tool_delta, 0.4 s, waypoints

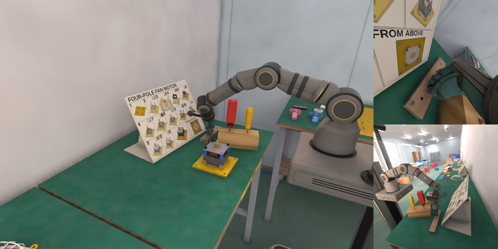R 120 546 1152, 0 100 -1, 48 1 88, 5, tips 12 29 104, 21 46 106, 5 47 104. Base. Camera 577, 0 40 92, 100 -1 0

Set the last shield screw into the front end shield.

R500500484500500499495t500503499i499497499m500499500 B500500500
